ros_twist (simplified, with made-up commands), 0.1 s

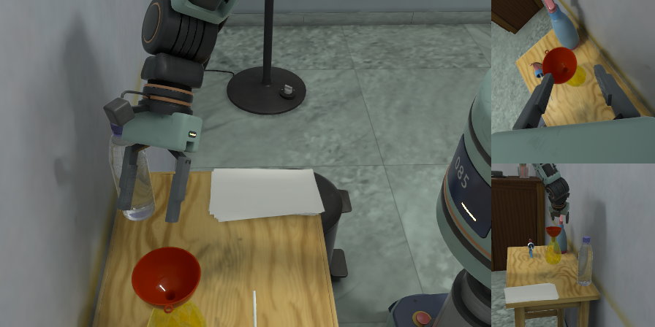R 637 75 250, 24 64 -73, 86 -48 -14, 62. Camera 551 514 748, -6 -72 -69, -100 9 0

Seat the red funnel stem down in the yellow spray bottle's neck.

twist: {linear: {x: 0.001, y: -0.010, z: 0.011}, angular: {x: 0.00, y: 0.00, z: 0.00}}
gripper: {position: 0.080}
